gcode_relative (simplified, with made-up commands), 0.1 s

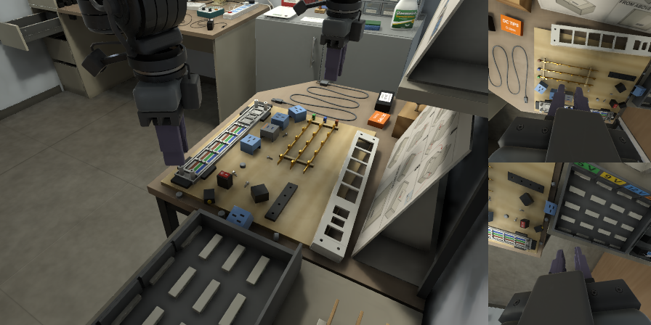R 303 -362 245, 0 0 -100, 50 -87 0, 21. L 404 61 226, 0 0 -100, 0 -100 0, 21. Base. Camera 594 -638 531, -41 66 -63, 86 51 -3

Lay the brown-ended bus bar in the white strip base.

T1 G91 G1 X-0.1 Y0.2 Z-1.1
T2 G91 G1 X0.0 Y0.2 Z-1.0
